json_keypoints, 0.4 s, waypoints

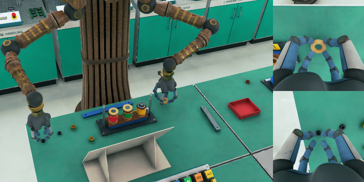R 636 -545 56, 0 0 -100, 64 77 0, 33, tips 0 -26 179, 27 0 179, 0 27 179, -26 0 179. L 511 260 50, 1 0 -100, -77 64 -1, 53, tips 0 36 179, 37 0 178, 0 -37 179, -36 0 178. Base. Camera 1941 -467 1478, -71 26 -65, 30 95 6
{"right": {"points": [636.5, -545.4, 176.5, 619.4, -565.7, 56.5, 653.4, -524.8, 56.5], "thumb": [0.0, -26.2, 179.0], "index": [26.7, -0.1, 179.2], "middle": [0.1, 26.6, 179.1], "ring": [-26.3, -0.4, 179.1]}, "left": {"points": [510.2, 260.1, 170.3, 482.6, 283.1, 50.0, 539.2, 236.3, 50.5], "thumb": [0.0, 36.5, 178.6], "index": [36.9, 0.3, 178.3], "middle": [0.4, -36.6, 178.5], "ring": [-36.5, 0.2, 178.3]}, "base": [0.0, 0.0, 0.000]}

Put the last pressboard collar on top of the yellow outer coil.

{"right": {"points": [635.9, -545.7, 176.8, 618.8, -566.0, 56.8, 652.8, -525.0, 56.8], "thumb": [0.0, -26.7, 179.4], "index": [26.6, -0.1, 179.2], "middle": [0.1, 26.4, 179.1], "ring": [-26.2, -0.4, 179.1]}, "left": {"points": [531.1, 215.1, 305.0, 508.9, 233.5, 184.9, 554.2, 196.1, 185.1], "thumb": [0.0, 33.9, 177.3], "index": [33.7, 0.1, 177.1], "middle": [0.3, -32.6, 177.2], "ring": [-33.4, 0.0, 177.1]}}
